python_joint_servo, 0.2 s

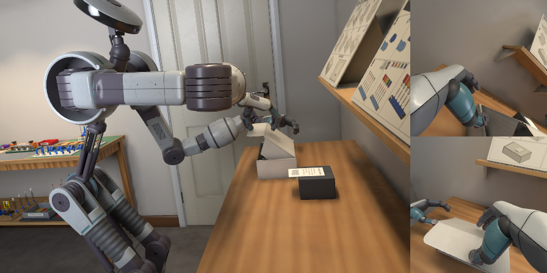R joints 113 22 -95 121 42 -75 113, 605 189 195, 0 38 -93, 100 3 2, 69, tips 21 13 153, 30 102 155, 6 103 155. L joints 27 29 21 100 89 -55 17, 694 392 114, 30 -90 -31, -95 -28 -10, 69, tips 21 -13 153, 30 -102 155, 6 -103 155. Torso joints 449. Base. Camera 706 -1168 495, -24 94 -23, 97 22 -13
right.servo_j([1.975, 0.388, -1.658, 2.116, 0.733, -1.301, 1.964])
right.gripper.move(0.069)
right.move_thumb(0.021, 0.013, 0.153)
right.move_index(0.030, 0.102, 0.155)
right.move_middle(0.006, 0.103, 0.155)
left.servo_j([0.463, 0.498, 0.359, 1.754, 1.562, -0.968, 0.292])
left.gripper.move(0.069)
left.move_thumb(0.021, -0.013, 0.153)
left.move_index(0.030, -0.102, 0.155)
left.move_middle(0.006, -0.103, 0.155)
torso.move(0.449)
base.move(0.000, 0.000, 0.000)

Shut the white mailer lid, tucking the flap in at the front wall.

right.servo_j([1.970, 0.384, -1.669, 2.128, 0.695, -1.314, 1.977])
right.move_thumb(0.022, 0.012, 0.153)
left.servo_j([0.489, 0.568, 0.305, 1.761, 1.465, -1.016, 0.523])
left.gripper.move(0.068)
left.move_middle(0.006, -0.102, 0.154)
